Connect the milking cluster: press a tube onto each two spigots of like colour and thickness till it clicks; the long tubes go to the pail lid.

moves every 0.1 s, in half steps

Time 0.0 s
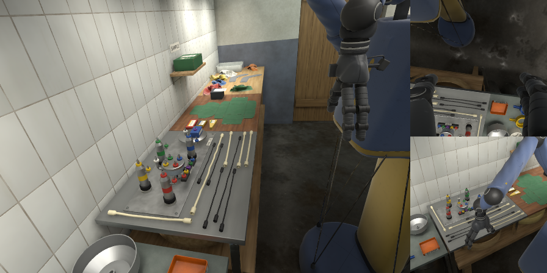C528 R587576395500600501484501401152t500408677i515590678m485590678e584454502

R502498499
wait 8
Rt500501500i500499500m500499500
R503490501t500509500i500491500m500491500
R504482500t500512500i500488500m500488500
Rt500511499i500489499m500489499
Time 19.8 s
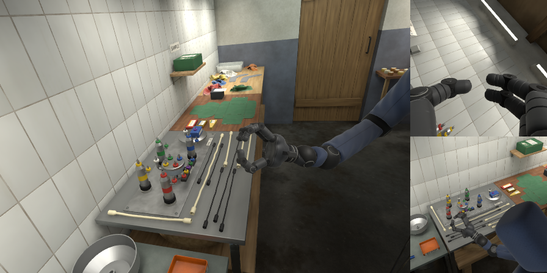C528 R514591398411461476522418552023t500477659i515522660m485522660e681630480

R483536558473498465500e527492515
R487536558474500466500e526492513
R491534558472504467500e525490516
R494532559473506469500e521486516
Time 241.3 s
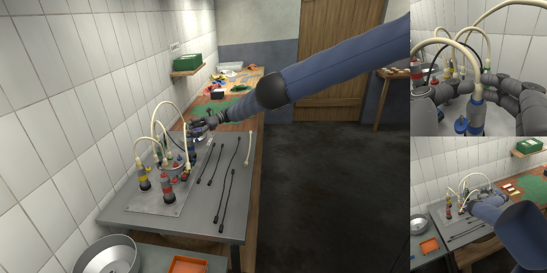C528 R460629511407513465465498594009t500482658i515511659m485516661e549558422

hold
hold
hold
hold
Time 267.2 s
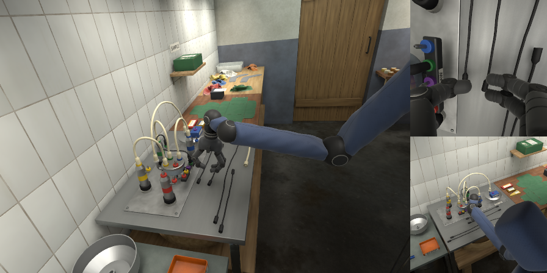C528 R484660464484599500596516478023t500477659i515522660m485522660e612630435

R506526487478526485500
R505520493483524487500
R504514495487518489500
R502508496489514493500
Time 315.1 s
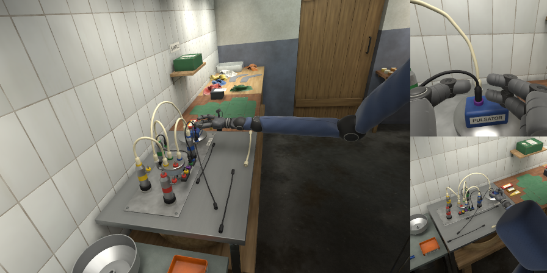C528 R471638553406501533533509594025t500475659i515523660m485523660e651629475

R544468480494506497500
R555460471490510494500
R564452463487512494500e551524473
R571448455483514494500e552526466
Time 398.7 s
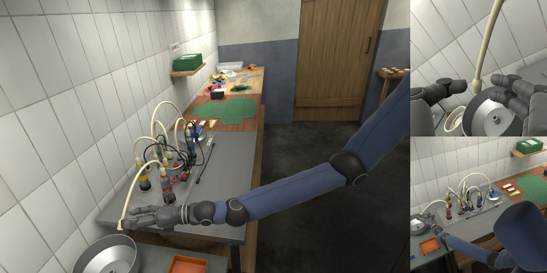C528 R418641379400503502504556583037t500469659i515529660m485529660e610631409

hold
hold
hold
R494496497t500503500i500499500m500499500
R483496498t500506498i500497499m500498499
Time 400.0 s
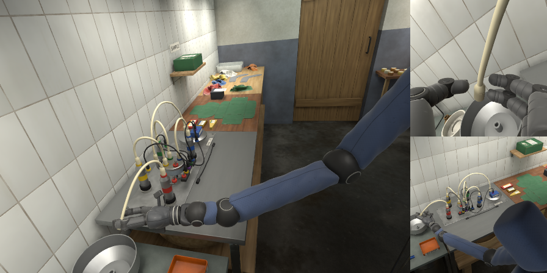C528 R411641379400503502504556583031t500472659i515526660m485526660e603627407

Rt500507500i500496500m500496500
R501496497i500495500m500495500
Rt500504500i500495500m500495500
Ri500495500m500495500
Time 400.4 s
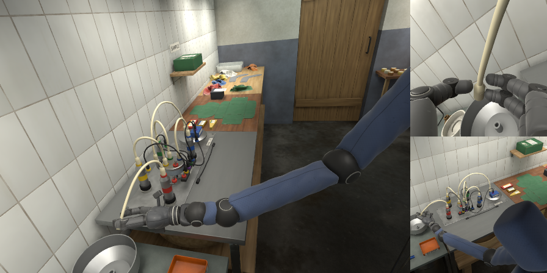C528 R410641379400503502504556583018t500479659i515520660m485520660e603626407

Rt500502500i500495500m500495500
Rt500503500i500495500m500495500
Rt500499500i500495500m500500501
Rt500500499i500499500m500499500
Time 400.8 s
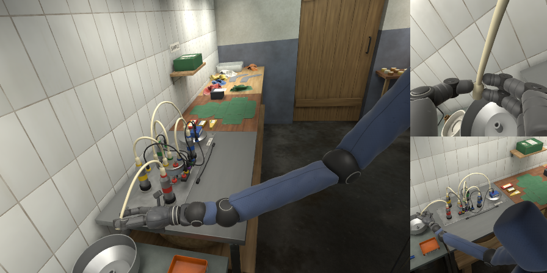C528 R410641379400503502504556583014t500479659i515515660m485517661e603626407

Rt500506496i500496498m500494497
Rt500512494i500492496m500490495
Rt500515492i500489494m500487493
Rt500514492
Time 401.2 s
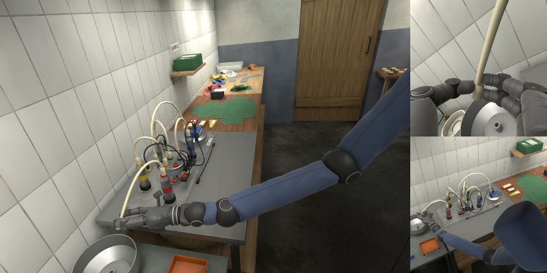C528 R410641379400503502504556583009t500483657i515513659m485516660e603626407

Ri500490495
Rt500513493m500487494
Ri500490495
hold
Rt500514493i500489495m500486493
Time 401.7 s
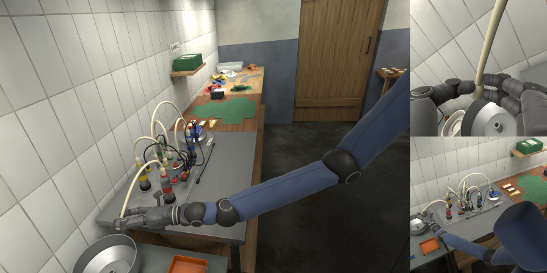C528 R410641379400503502504556583009t500483657i515513659m485516660e603626407

hold
hold
Rt500514492
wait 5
R504496500
hold
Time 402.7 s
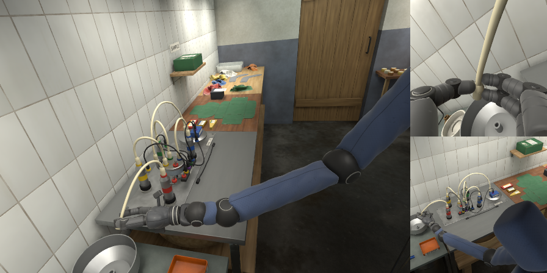C528 R411641379400503502504556583008t500483658i515513659m485516660e603627407

hold
hold
Rt500512493i500491495m500488494
Rt500503497i500500498m500497497
Rt500492500i500510500m500507499
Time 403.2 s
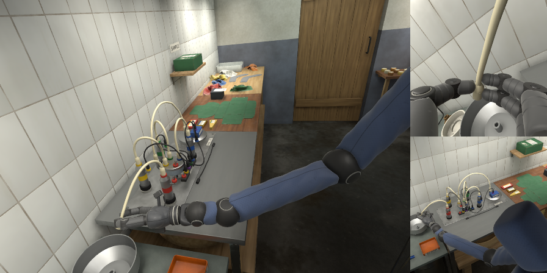C528 R411641379400503502504556583009t500483658i515514659m485516660e603627407

R503496498501502502500t500489502i500513501m500510500
R503496498500504504500t500489502i500512501m500511500
R501496497501504506500t500494501i500506501m500506501
R501494497499504507500t500499499m500502500
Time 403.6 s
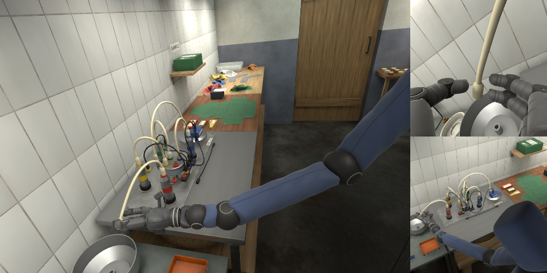C528 R410641379400500505504556583033t500471659i515527660m485527660e602626405

R502492499500506509500
R502496499500506509500
R502496499500506509500
hold
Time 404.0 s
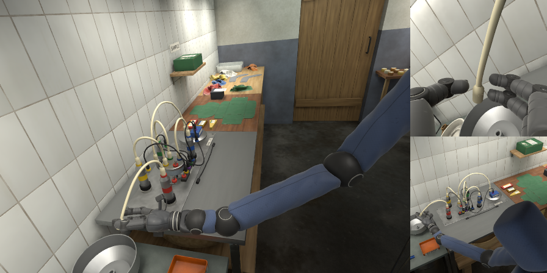C528 R410640380401494508504557582032t500472658i515527660m485527660e601625402

hold
hold
hold
hold
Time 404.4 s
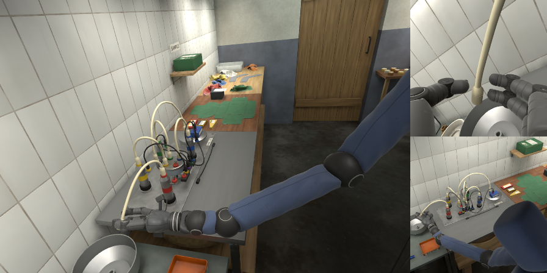C528 R410640380401494509504557582032t500472658i515527660m485527660e601625401

hold
hold
hold
R502496499
R500496500t500505501i500495500m500496500
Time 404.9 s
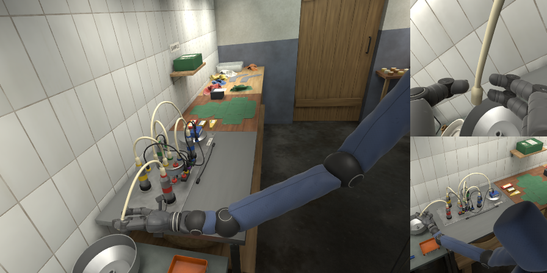C528 R410640380401494509504557582032t500472658i515527660m485527660e601625401

Rt500506501m500495500
Rt500505500i500495500m500495500
Rt500503500i500495500m500495500
Rt500502500i500495500m500495500
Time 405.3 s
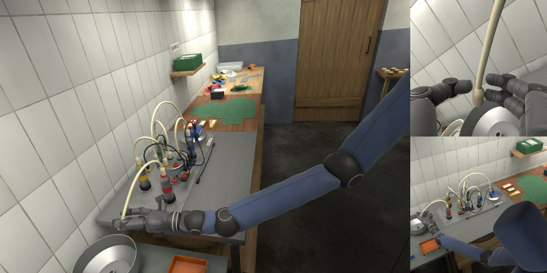C528 R410640380401494509504557582021t500478659i515521660m485521660e601625401

Rt500502500i500495500m500495500
Rt500503500i500495500m500495500
Rt500499500i500495500m500499500
Rt500502498i500498499m500498499
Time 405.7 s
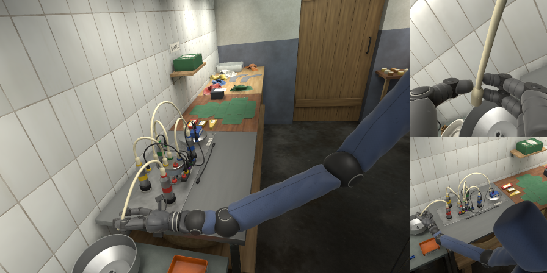C528 R410640380401494509504557582015t500479659i515514660m485518661e601625401

Rt500507496i500496497m500494497
Rt500512493i500493495m500490495
Rt500513493i500491495m500488494
Ri500492497
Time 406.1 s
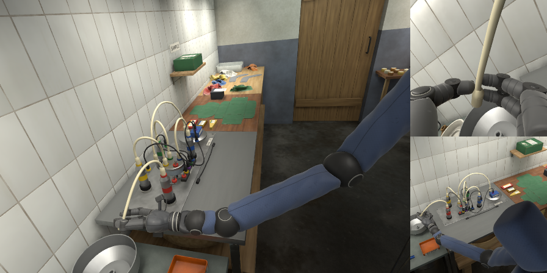C528 R410640380401494509504557582008t500483657i515511657m485516659e601625401

Rt500511495
hold
Ri500493497m500488495
Rt500511494
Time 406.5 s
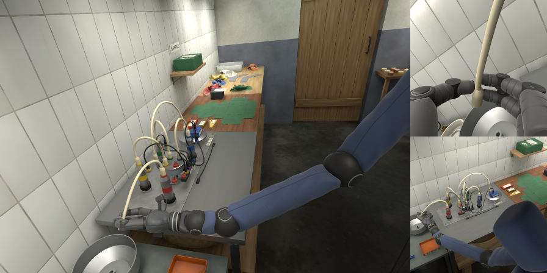C528 R410640380401494509504557582008t500483657i515510658m485516659e601625401

hold
hold
hold
R520488503504504500500
R540478505512510500500
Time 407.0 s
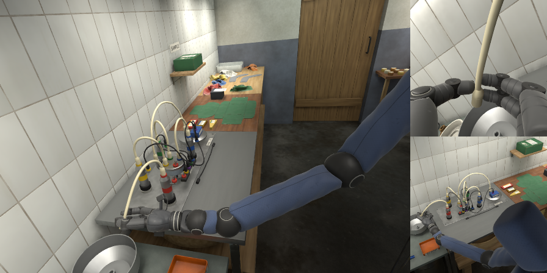C528 R412640381401494511506555584007t500483657i515510658m485516659e602626401

R562472513514514501500e542528509
R577466518516514500500e553532516
R589464530516516500500e562536520
R591460538516518500500e561532518
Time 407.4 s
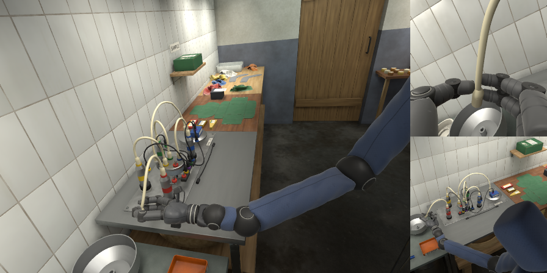C528 R429633386402493520515545588007t500483657i515510658m485516659e615634405

R589458548514518501500e559530522
R586454554514520501500e554526522
R582454564512520500500e548522523
R576454569512520500500e543516524
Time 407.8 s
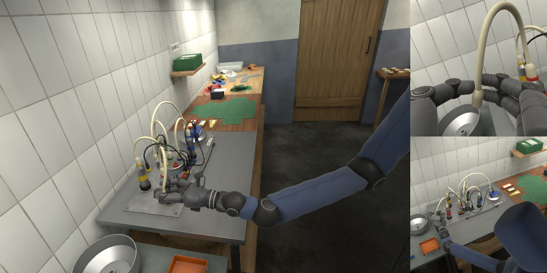C528 R446624399406492532527536589007t500483657i515510658m485516659e628640411

R570452578509520500500e538512527
R562450584508520498500
R554450591508520498500
R547452595507518496500
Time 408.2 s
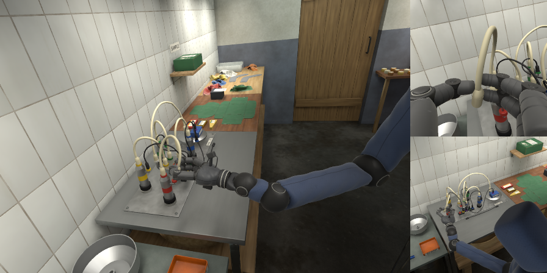C528 R457616415410492542538531587007t500483657i515510658m485516659e636642417

R538456603505518493500e505498534
R527456604505518493500e493494536
R517460607504518491500e483490530
R508468608504518486500e475488528
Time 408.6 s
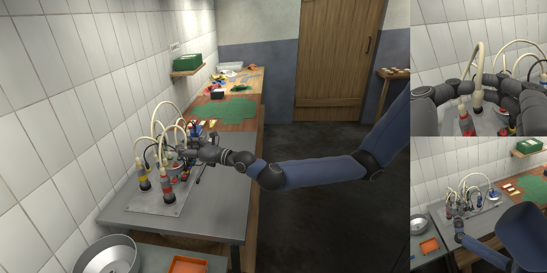C528 R463608440415497553551524582007t500484656i515510658m485516659e637642425

R495478609504518482500e462482526
R483490604504518479500e451478523
R469510596505516476500e443474517
R460530580504514475500e435472507
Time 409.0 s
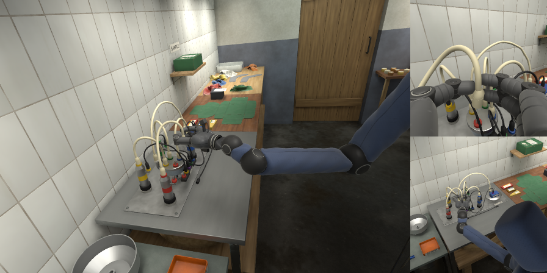C528 R458609462423508563563512577006t500484656i515510658m485516660e628638430

R453552554505512472500e435472495
R453564531506510474500e438472487
R461568513504508479500e449478483
R470560501504506486500
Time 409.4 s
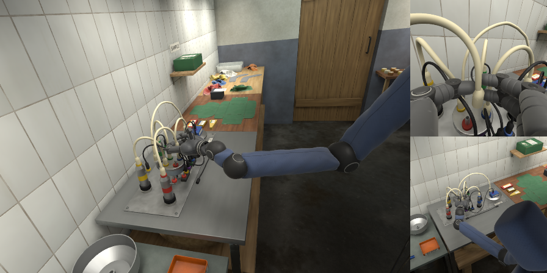C528 R448623469429517568569498572006t500484656i515510658m485516660e617633428

R478550494501502490500
R482540492
R487532494500500496500t500508497i500496498m500490496
R490524494t500504499i500499500m500493498
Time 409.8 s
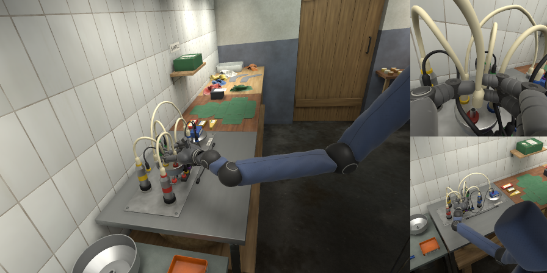C528 R444632468430520569569495572007t500484656i515510658m485516660e613631425

R495512496
Rt500504499
hold
hold
R502496499t500507497i500496498m500490495
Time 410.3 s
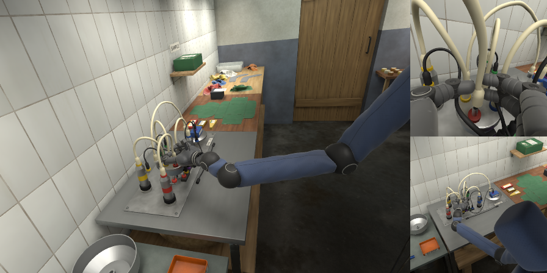C528 R444633468430520569569495572009t500483657i515511658m485517662e612631424

R501500497i500495498
R502504496
R502504496499500498500
R502504496
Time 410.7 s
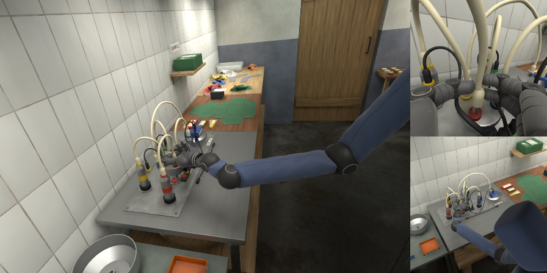C528 R444635467430521569569494572008t500483657i515511658m485517662e612631424

R502504496
R503506498e493496504
R503506498
R502506499
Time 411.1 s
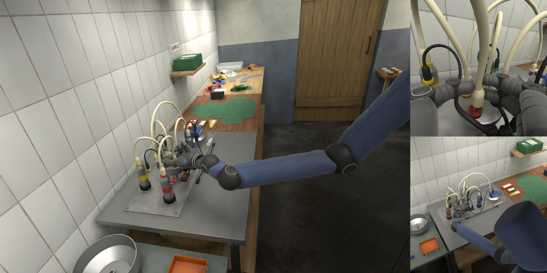C528 R444637467430521569569494572008t500483657i515511658m485517662e612631424

R502508496
R503508498
R503508498t500508497m500489495
R503508498t500510496i500494498m500488494
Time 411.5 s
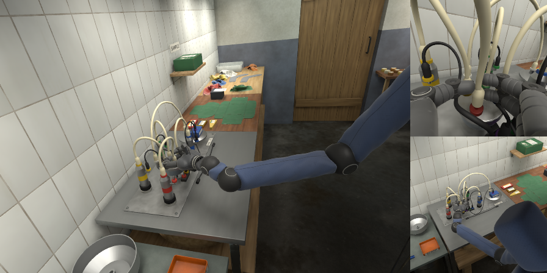C528 R443639467430521569569495572008t500483657i515511658m485517661e612631424

R503512498t500512494i500492496m500486493
R503516498t500513493i500491496m500485492
R503518498t500515492i500490495m500483491
R503514498t500517491i500489494m500482490
